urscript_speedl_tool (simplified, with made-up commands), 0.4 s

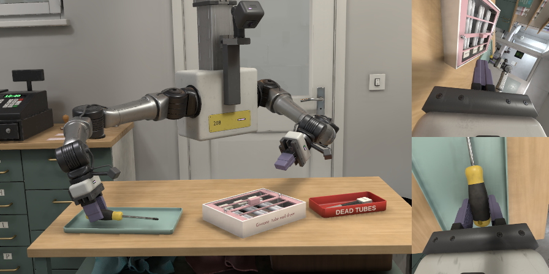R -312 458 1275, 34 94 -4, -13 0 -99, 33. L 214 371 1405, -63 50 -59, -36 -87 -34, 0. Base. Camera 496, -1 19 98, 100 3 0

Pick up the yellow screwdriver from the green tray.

right: speedl(in_tool([0.029, 0.000, -0.082, 0.00, 0.00, 0.00]), a=5)
right: rq_move(254)
left: speedl(in_tool([0.000, 0.000, 0.000, 0.00, 0.00, 0.00]), a=5)
left: rq_move(255)
set_base([0.000, 0.000, 0.000])
